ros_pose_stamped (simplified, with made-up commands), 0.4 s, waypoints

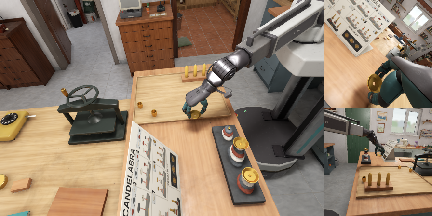R 569 434 923, 1 1 -100, 93 36 1, 46, tips 15 14 122, 23 75 123, 6 75 124, -8 28 64, -17 31 56. Base. Camera 580 977 1532, 17 -67 -72, -98 -15 -9
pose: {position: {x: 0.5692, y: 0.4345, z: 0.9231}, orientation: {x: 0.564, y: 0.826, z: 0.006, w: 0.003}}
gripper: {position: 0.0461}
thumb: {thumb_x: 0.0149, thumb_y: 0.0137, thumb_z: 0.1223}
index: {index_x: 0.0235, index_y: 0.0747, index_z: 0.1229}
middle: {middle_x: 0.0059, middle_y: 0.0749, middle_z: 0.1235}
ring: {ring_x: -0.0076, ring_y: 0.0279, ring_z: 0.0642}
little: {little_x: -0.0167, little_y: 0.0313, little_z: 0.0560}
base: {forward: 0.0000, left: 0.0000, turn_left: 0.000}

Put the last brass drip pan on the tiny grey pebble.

pose: {position: {x: 0.4509, y: 0.4699, z: 0.9434}, orientation: {x: 0.620, y: 0.785, z: 0.002, w: 0.001}}
gripper: {position: 0.0312}
thumb: {thumb_x: 0.0160, thumb_y: 0.0338, thumb_z: 0.1183}
index: {index_x: 0.0224, index_y: 0.0642, index_z: 0.1213}
middle: {middle_x: 0.0058, middle_y: 0.0641, middle_z: 0.1209}
ring: {ring_x: -0.0078, ring_y: 0.0280, ring_z: 0.0641}
little: {little_x: -0.0163, little_y: 0.0314, little_z: 0.0565}
